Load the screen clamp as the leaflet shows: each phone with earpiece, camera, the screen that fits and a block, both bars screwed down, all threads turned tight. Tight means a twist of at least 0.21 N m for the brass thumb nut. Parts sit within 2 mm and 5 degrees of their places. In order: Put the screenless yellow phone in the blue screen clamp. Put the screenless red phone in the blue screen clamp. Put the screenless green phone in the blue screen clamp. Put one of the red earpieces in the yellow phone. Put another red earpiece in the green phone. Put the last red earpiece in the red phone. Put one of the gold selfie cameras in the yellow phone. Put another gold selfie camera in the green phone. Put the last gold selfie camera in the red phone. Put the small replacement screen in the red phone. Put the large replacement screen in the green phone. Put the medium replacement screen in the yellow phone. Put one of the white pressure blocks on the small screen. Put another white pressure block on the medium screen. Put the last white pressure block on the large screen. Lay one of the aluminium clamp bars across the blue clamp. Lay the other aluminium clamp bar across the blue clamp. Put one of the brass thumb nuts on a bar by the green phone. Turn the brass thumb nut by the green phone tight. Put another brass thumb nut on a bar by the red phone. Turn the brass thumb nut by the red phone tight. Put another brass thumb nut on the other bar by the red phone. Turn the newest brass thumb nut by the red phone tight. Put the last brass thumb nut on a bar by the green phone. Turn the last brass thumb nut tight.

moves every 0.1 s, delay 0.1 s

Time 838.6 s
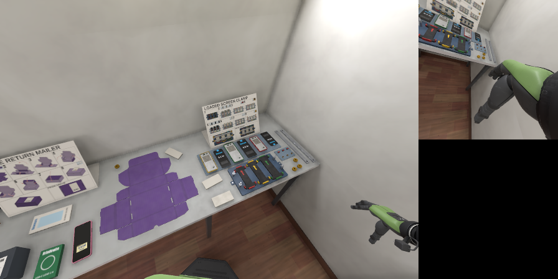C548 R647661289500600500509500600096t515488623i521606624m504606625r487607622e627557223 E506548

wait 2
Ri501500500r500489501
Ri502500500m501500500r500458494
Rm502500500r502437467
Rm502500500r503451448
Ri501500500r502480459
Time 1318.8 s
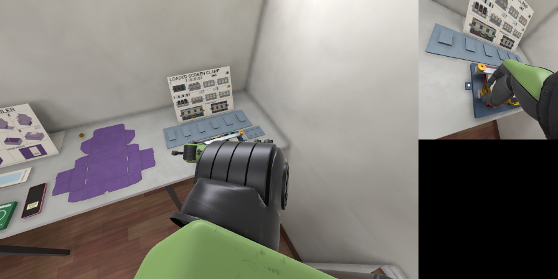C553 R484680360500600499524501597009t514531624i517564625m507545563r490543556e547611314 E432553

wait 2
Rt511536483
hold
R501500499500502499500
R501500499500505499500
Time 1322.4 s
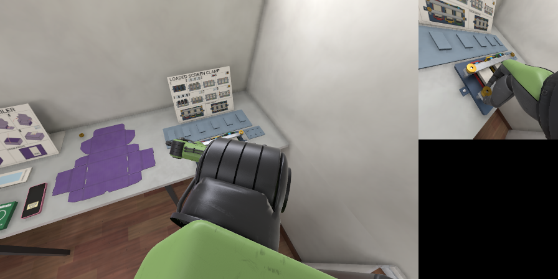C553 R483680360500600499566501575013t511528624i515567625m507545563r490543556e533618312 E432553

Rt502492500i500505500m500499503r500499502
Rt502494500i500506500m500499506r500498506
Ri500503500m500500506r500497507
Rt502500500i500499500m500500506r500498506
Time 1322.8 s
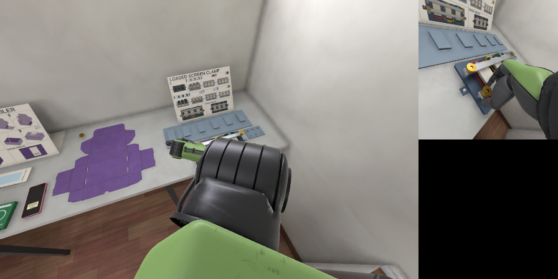C553 R483680360500600499567501574022t513522624i515573625m507544567r490541560e533618312 E432553

Rm500500505r500500504
Rm500500504r500500503
hold
Rr500500501
hold
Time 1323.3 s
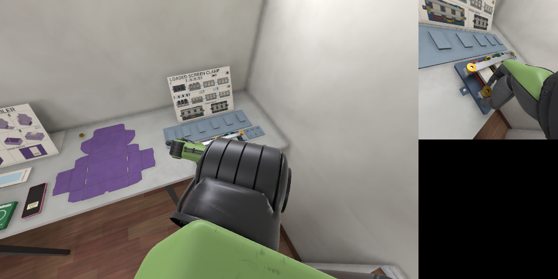C553 R483680360500600499567501574021t515522624i515572625m507544574r490540566e533618312 E432553

hold
R500497500
R500490500e500492500
R500482500e500483500
R500477500e500477500
R500477499e500477500
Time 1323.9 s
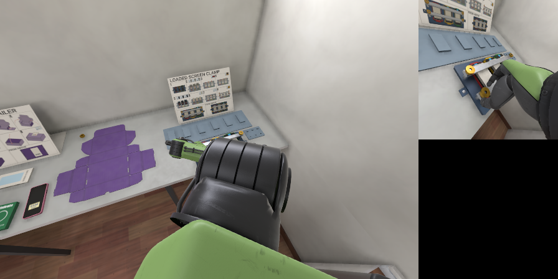C553 R483680360500600499567500574021t515522624i515572625m507544574r490540566e533618312 E432553

R500481500e500480500
R500490500e500488500
R500497500
hold
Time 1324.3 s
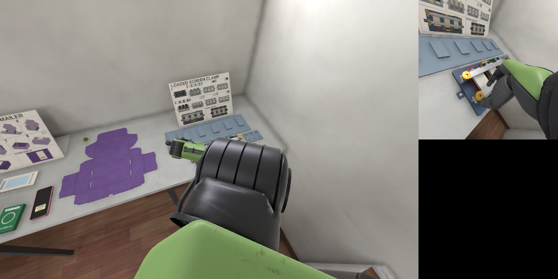C553 R483680360500600499567501574021t515522624i515572625m507544574r490540566e533618312 E432553

hold
hold
B501500500
B506500503
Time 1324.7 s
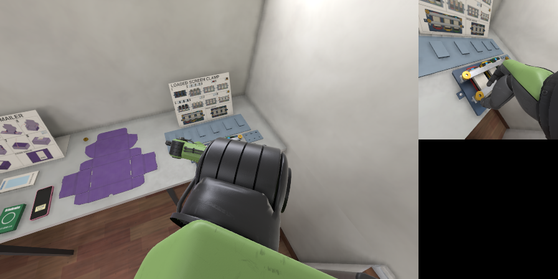C553 R483680360500600499567501574021t515522624i515572625m507544574r490540566e533618312 E432553

R500500500 B514500507
B524500511
B533500515
B542501520
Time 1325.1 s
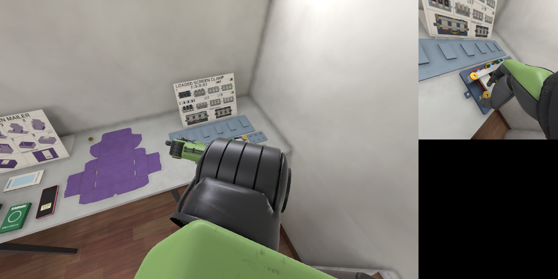C553 R482680360500600499567501574021t515522624i515572625m507544574r490540566e534618312 E432553

B550501524
R498500500 B557501526
B562502528
B566502531
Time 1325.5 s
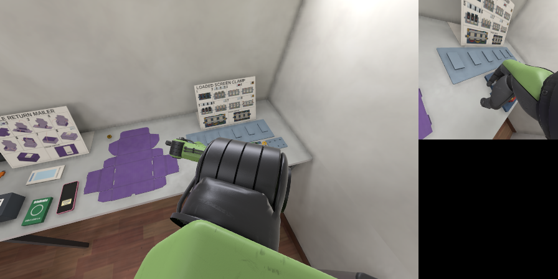C553 R482680360500600499567501574021t515522624i515572625m507544574r490540566e536618311 E432553

B570502531
B573502532
B574502534
B574502533
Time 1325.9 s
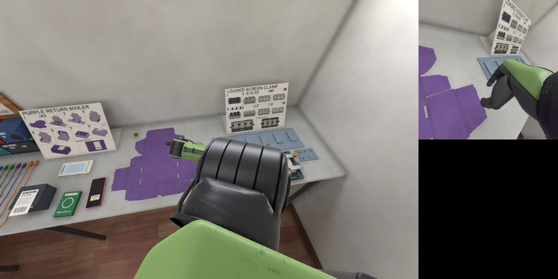C553 R482680360500600499567501574021t515522624i515572625m507544574r490540566e537618310 E432553

B573502533
B570502532
B565502530
B561502527
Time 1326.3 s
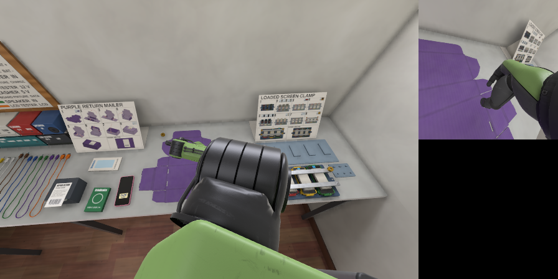C553 R483680360501600499567501574021t515522624i515572625m507544574r490540566e537618310 E432553

B555502524
B548501520
B539501517
R502499499 B531501514
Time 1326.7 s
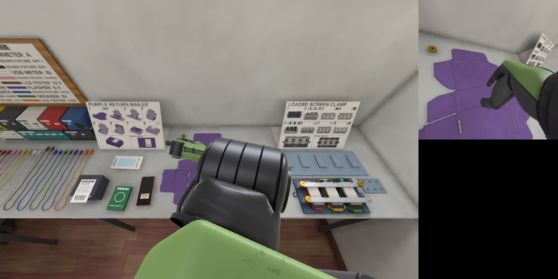C553 R483680360501600499567501574021t515522624i515572625m507544574r490540566e536618311 E432553

B521501510
B512501504
hold
hold
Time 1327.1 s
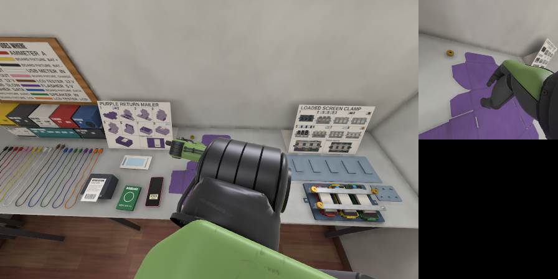C553 R483680360501600499567500574021t515522624i515572625m507544574r490540566e534618312 E432553

hold
hold
hold
R495500511500499499500t500497500i499503500 B500500500
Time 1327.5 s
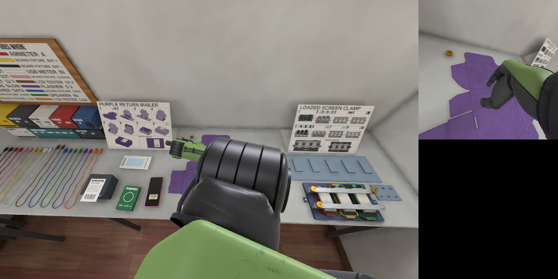C553 R483680360500600499567501574021t515522624i515572625m507544574r490540566e533618312 E432553

R492500524500497499500
R488499537501496499500i500502500
R487498544501496499500
R486495548501496499500
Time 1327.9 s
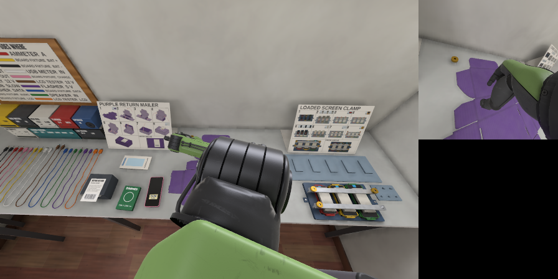C553 R479680371502600499564499577025t515519624i515574625m507544574r490540566e528618316 E432553

R486494548501496499500
R487492548501495500500
R489490548501495500500
R490487548500495501500
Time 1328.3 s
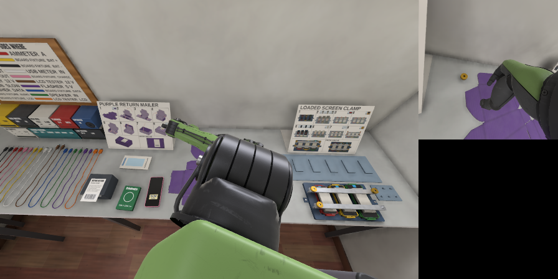C553 R473678390503600500559499581025t515519624i515574625m507544574r490540566e516614323 E432553

R491486546500495501500
R493487538501496502500
R495489528501497502500
R498492517501498501500
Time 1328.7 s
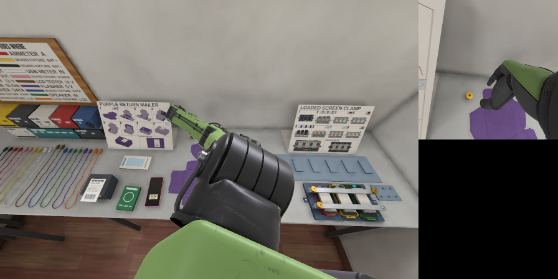C553 R470673407501600499554500584025t515519624i515574625m507544574r490540566e504607331 E432553

R499494511501498501500
hold
R500499502
hold
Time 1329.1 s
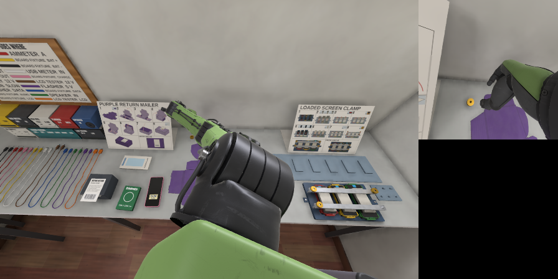C553 R469671412500600500552500585025t515519624i515574625m507544574r490540566e501604333 E432553

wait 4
R501499500
hold
hold
hold
R499502500
R499508500e499508500
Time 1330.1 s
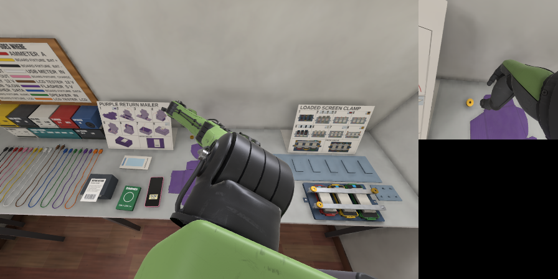C553 R469671412500600500552500585025t515519624i515574625m507544574r490540566e501604333 E432553

R500517499e499517500
R500525500e499522500
R499527500e497523500
R499526500e498523500
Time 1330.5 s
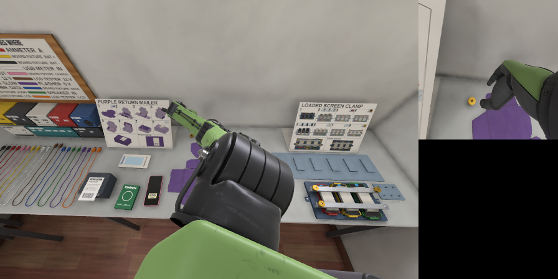C553 R469672412500600500552500585025t515519624i515574625m507544574r490540566e501604333 E432553

R500524500e499523500
R500522500e500523500
R500518500e501523501
R500510500e502515501
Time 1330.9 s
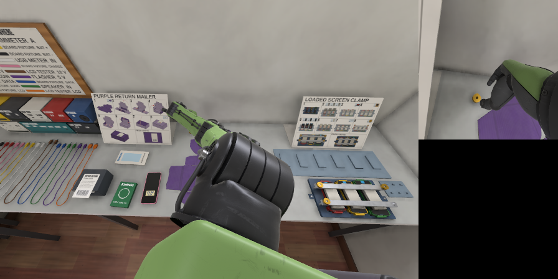C553 R469672412500600500552500585025t515519624i515574625m507544574r490540566e501604333 E432553

hold
hold
hold
hold
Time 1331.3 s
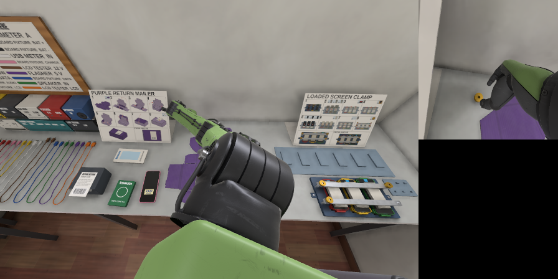C553 R469671412500600500552500585025t515519624i515574625m507544574r490540566e501604333 E432553

R501503500
R502505500499500500500
hold
hold
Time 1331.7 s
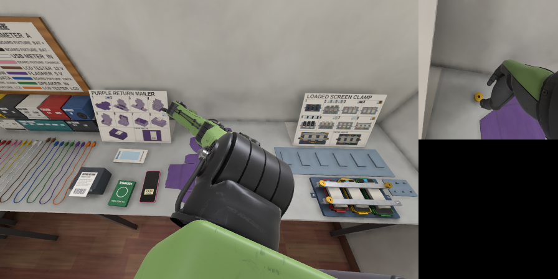C553 R470672412500600500552500585025t515519624i515574625m507544574r490540566e501604333 E432553

hold
R501500500
hold
hold
hold
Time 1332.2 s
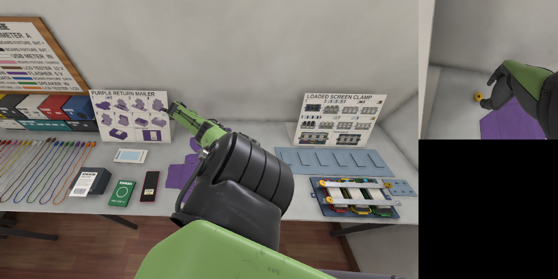C553 R470672412500600500552500585025t515519624i515574625m507544574r490540566e501604333 E432553

R500502499e501503500
R500509499e501510500
R500517500e500517500
R500524500e499521500
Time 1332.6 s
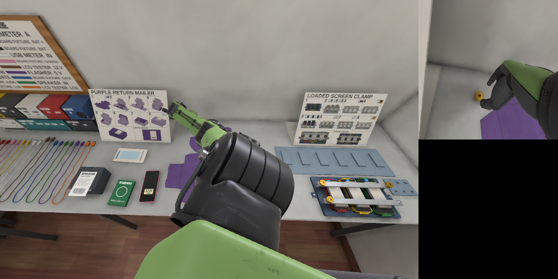C553 R470673412500600500552500585025t515519624i515574625m507544574r490540566e501603333 E432553

R499524501e498522500
R499521500e500523500
R499514500e502518500
hold
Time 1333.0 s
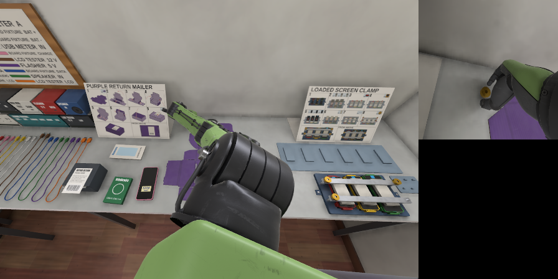C553 R470673412500600499552500585025t515519624i515574625m507544574r490540566e500603333 E432553

hold
hold
hold
hold
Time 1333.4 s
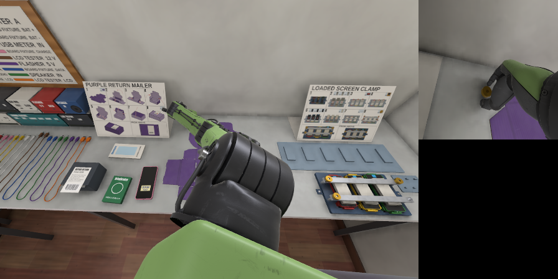C553 R470672412500600500552500585025t515519624i515574625m507544574r490540566e501604333 E432553

Rt501506500i500494500
Rt500503500i500496500
Rt500505500i500495499m500500499r500500499
Ri500495500m499500501r500500501
Rt500503500i500496500r500500501
